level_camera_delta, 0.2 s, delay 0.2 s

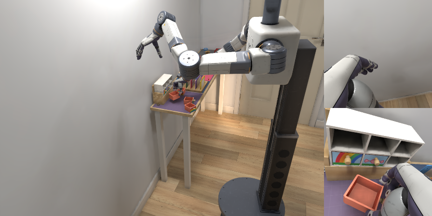R 48 952 1752, -21 97 -15, -57 0 82, 33, tips 15 12 125, 15 76 125, 6 43 67, -10 40 60, -21 40 54. L -100 498 1352, 0 100 0, 99 0 -14, 96, tips 15 12 123, 21 -106 124, 4 -106 125, -13 -107 122, -28 -104 102. Camera 1020, -4 53 85, 100 7 0

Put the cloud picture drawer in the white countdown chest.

R531448520499563503485t501519498i502482497m500501496r500501498l500501497 L500500500500500500500
